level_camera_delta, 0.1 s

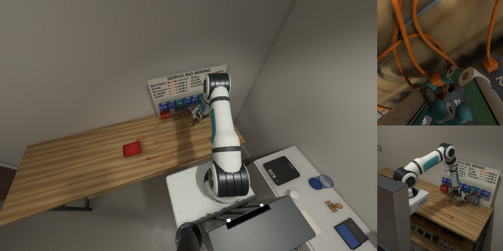R 54 908 753, -21 75 62, -24 -66 71, 38, tips 0 28 100, 13 -3 147, 16 22 108, -15 20 107, -13 -4 147. Camera 950, 0 83 56, 100 0 0

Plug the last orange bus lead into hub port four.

R499495503500498501501t500500500i490502494m500500500r500500500l510503494
